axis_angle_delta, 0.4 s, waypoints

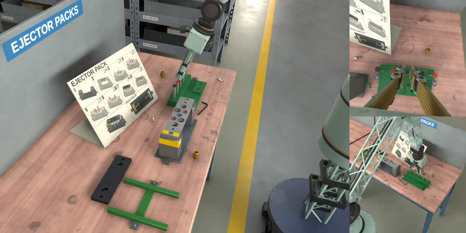R 1 -817 100, -1 -32 -95, -100 4 0, 14. Camera 1184 -546 821, -76 -18 -63, -28 96 6

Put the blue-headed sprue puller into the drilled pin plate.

position: 0.0 0.0 0.0; gripper: 0.0
